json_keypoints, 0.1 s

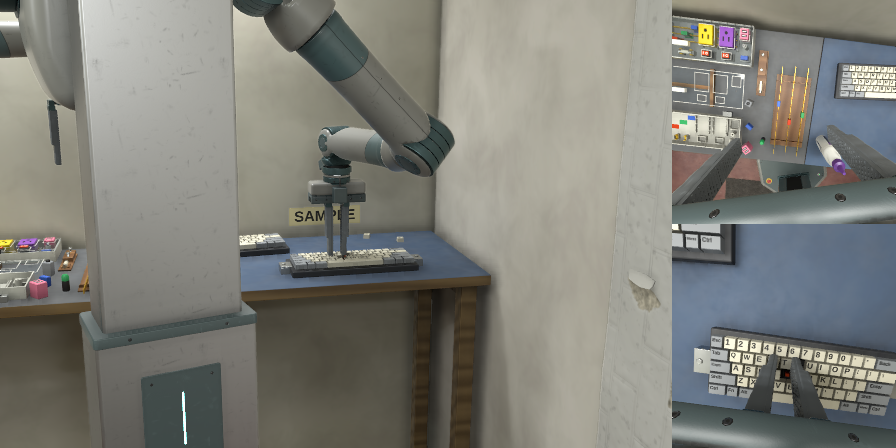R 375 -536 842, 0 0 -100, -26 -97 0, 20. L 567 -17 1074, 0 0 -100, 0 -100 0, 128. Base. Camera -1197 267 1334, 87 -44 -24, -45 -89 0
{"right": {"points": [374.8, -535.6, 962.0, 380.3, -516.2, 842.0, 369.7, -555.3, 842.0]}, "left": {"points": [567.1, -16.7, 1193.8, 567.1, -90.7, 1073.8, 566.9, 57.3, 1073.8]}, "base": [0.0, 0.0, 0.000]}

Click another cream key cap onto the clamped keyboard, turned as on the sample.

{"right": {"points": [375.0, -535.7, 954.2, 380.2, -516.1, 834.2, 369.6, -555.3, 834.2]}, "left": {"points": [568.3, -17.9, 1193.3, 568.1, -91.8, 1073.3, 567.9, 56.2, 1073.4]}, "base": [0.1, -0.1, 0.000]}
